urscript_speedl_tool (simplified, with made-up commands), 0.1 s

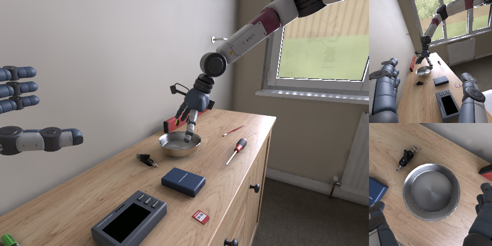R -10 248 609, -41 91 -3, -7 0 100, 126, tips 0 -99 129, 23 98 132, 0 96 133, -23 97 132. L -189 64 243, 64 7 77, 72 29 -63, 126, tips 0 76 145, 23 -74 147, 0 -74 147, -23 -74 147. Camera 326, -1 34 94, 100 2 0

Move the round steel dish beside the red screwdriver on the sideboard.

right: speedl(in_tool([-0.013, 0.000, 0.097, 0.00, 0.00, 0.00]), a=5)
right: rq_move(0)
right: set_thumb([0.000, 0.000, 0.000])
right: set_index([0.000, 0.000, 0.000])
right: set_middle([0.000, 0.000, 0.000])
right: set_ring([0.000, 0.000, 0.000])
left: speedl(in_tool([0.000, 0.000, 0.000, 0.00, 0.00, 0.00]), a=5)
left: rq_move(0)
left: set_thumb([0.000, 0.000, 0.000])
left: set_index([0.000, 0.000, 0.000])
left: set_middle([0.000, 0.000, 0.000])
left: set_ring([0.000, 0.000, 0.000])
